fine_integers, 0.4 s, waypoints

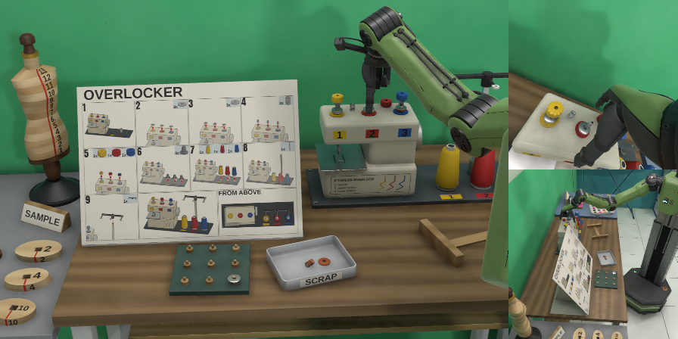R 596 -539 234, 0 0 -100, 43 -91 0, 67, tips 17 -9 123, 15 103 124, 7 43 74, -10 40 66. Base. Camera -72 757 856, 54 -69 -48, -80 -60 -3
59586,-53949,23432,30658,6845,-29,6712,1668,-880,12342,1526,10344,12391,658,4319,7379,-993,4018,6598,0,0,0

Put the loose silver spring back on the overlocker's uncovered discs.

59918,-53879,23520,30612,7041,-34,6906,1466,-729,12375,1502,9931,12441,659,4384,7322,-995,4033,6519,-2,0,0
